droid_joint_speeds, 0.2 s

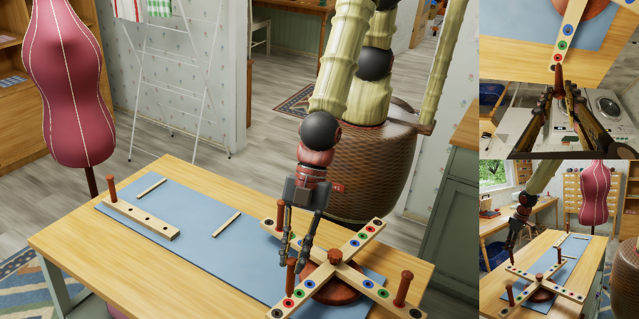R joints -6 15 38 89 7 12 -8, 700 86 214, 45 6 -89, -13 99 0, 23. Torso joints 387. Camera 1309 325 875, -72 -44 -54, -52 85 0

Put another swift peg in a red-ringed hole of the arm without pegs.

[0.00, 0.02, 0.03, 0.00, 0.03, -0.04, -0.04, 0.90, 0.000]
